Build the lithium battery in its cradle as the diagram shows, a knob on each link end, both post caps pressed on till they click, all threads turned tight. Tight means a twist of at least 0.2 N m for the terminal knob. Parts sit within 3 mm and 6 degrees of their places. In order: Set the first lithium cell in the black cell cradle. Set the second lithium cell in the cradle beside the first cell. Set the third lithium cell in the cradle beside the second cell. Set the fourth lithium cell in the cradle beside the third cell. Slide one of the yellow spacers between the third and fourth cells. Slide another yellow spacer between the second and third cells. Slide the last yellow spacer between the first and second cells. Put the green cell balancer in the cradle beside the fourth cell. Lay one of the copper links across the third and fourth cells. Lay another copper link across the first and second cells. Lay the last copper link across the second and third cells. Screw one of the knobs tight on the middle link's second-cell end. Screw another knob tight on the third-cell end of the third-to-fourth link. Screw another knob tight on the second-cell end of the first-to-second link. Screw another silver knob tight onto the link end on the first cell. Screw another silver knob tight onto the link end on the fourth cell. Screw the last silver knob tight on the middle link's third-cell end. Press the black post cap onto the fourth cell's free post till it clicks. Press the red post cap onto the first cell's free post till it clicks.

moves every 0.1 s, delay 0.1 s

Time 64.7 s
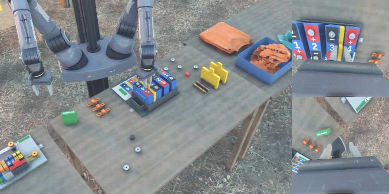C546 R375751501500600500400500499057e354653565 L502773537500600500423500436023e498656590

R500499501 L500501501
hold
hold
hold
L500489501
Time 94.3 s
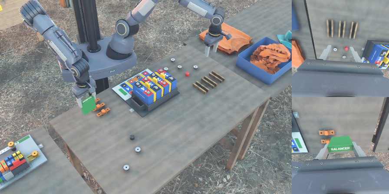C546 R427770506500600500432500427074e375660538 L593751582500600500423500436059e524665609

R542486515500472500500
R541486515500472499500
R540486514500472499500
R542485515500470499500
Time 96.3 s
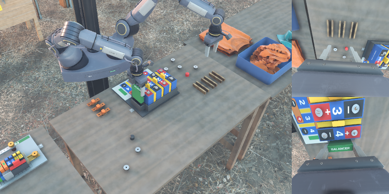C546 R489772526500600500565500424074e416681529 L593751582500600500423500436059e523665609

hold
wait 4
R499505501499500500500
R499511501
R499514501
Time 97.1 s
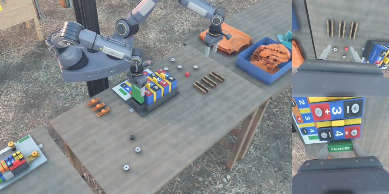C546 R489772526500600500565500424074e417681529 L593751582500600500423500436059e523665609

R498513500
R498517500
R498520500
R499518501
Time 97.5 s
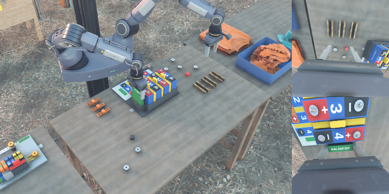C546 R489780526500600500565500424074e419685528 L593751582500600500423500436059e523665609

R499512501
R499505501
hold
hold
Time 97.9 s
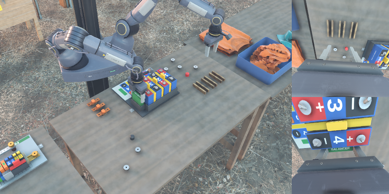C546 R489784526500600500565500424074e420686527 L593751582500600500423500436059e523665609

R498501500500501500512
hold
R498501500500500500500
hold
hold
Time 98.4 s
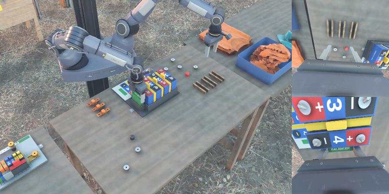C546 R489784526500600500564500423076e420686527 L593751582500600500423500436059e524665609

R499499501
hold
hold
hold
R499488500
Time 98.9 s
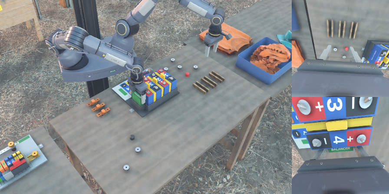C546 R489785526500600500564500423086e420687527 L593751582500600500423500436059e523665609

R498475501
R496461501500503500500
R490458502500506500491
R478474503500515500500e478480504
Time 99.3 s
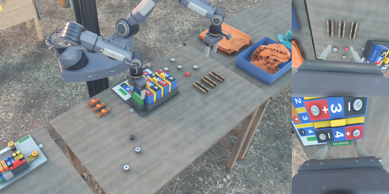C546 R488773526500600500562500422086e417682529 L593751582500600500423500436059e523665609

R465497504500523500484e476483502
R460511503500527500500
R459513504500528500490
R460513505500528500500
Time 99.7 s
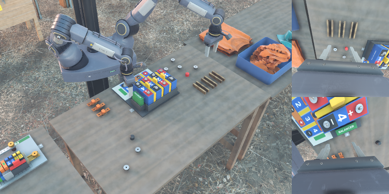C546 R474772527500600499533499406064e407674531 L593751582500600500423500436059e523665609

R459514504500528500493
R458514504500528500500
R459514504501528500493
R459514504501529500500
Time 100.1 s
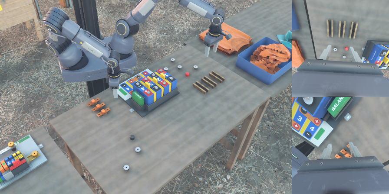C546 R457778529500600499494499400051e400668534 L593751582500600500423500436059e524665609

R458514504500529500494
R460513504500527500500
R459513504500527500493
R460514504500528500500
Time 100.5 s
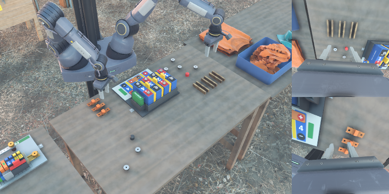C546 R441784530500600500454500411038e394663537 L593751582500600500423500436059e524665609

R461513504500527500497
R468511504500521500500
R477508502500515500500
R489506501
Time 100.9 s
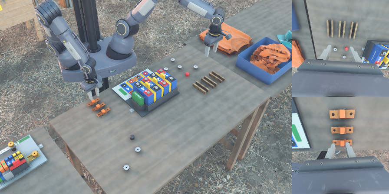C546 R426790532500600500427500432034e392661540 L593751582500600500423500436059e524665609

R496505501500502500500
hold
hold
hold
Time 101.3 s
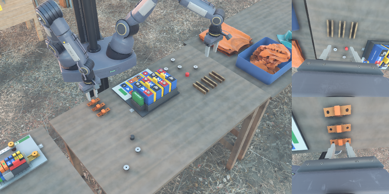C546 R425791532500600500424500435034e393661540 L593751582500600500423500436059e524665609

R499508501
R498516501
R498519501500500501500
R498516501
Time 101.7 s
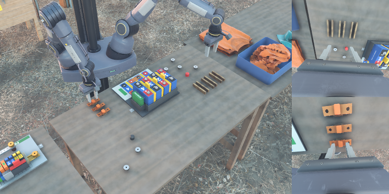C546 R424796532500600500424500435034e396663538 L593751582500600500423500436059e524665609

R498509501
R499503501
R499500500
R499500500500500500466
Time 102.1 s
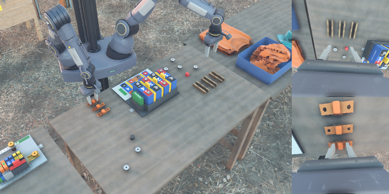C546 R424799532500600500424499435034e401666537 L593751582500600500423500436059e524665609

hold
hold
hold
hold
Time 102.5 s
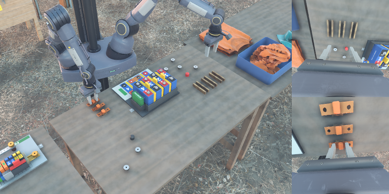C546 R424799532499600500424500435023e401666537 L593751582500600500423500436059e524665609

hold
hold
hold
R499489501
R502476501
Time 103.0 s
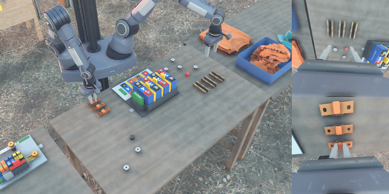C546 R424799532499600500424499435015e401666537 L593751582500600500423500436059e524665609

R512464500
R523459499
R536464499e490493508
R546471498
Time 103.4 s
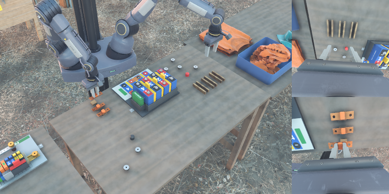C546 R431784532499600500424499435015e391660542 L593751582500600500423500436059e524665609

R550478498
R552479498
R551481499
R552480499
